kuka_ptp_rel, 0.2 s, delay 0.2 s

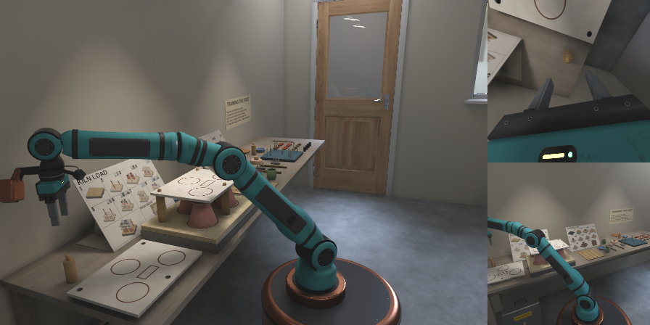R joints -23 36 45 0 98 16, 915 364 227, 0 0 -100, -12 99 0, 62. Base. Camera 355 1319 648, 0 -96 -27, -100 0 -3

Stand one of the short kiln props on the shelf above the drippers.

PTP_REL {A1 0.08, A2 -0.59, A3 3.45, A4 0.00, A5 -2.87, A6 -0.07}
